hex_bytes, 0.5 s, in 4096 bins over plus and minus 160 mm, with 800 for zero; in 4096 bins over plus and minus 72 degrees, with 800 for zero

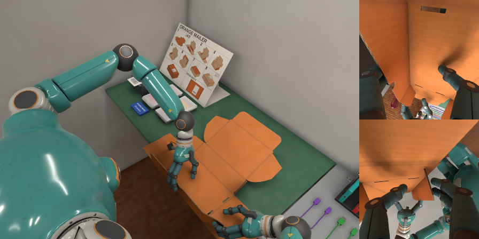R 159 797 344, -70 61 38, -57 -15 -81, 48, tips 0 -33 145, 12 32 147, -12 33 147. L 34 806 495, 2 90 -44, 73 29 62, 84, tips 0 48 145, 12 -53 147, -12 -54 146. Base. Camera 840, 2 70 71, 100 -2 0

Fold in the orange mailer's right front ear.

60458B9C78008008009DC8008008008008008008007F47F380080080080080080050C800800800800800800800800800800800800
